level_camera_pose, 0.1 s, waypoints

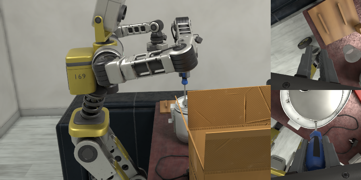R 172 494 1566, 1 100 -1, 71 -2 -70, 24. L 83 574 2014, -1 100 0, 72 0 -70, 15. Base. Camera 817, -2 33 94, 100 7 0
R543624641501600499571498430024 L521644753499600500572500430015 B500500500

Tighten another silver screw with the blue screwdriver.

R543625642501600498554497416000
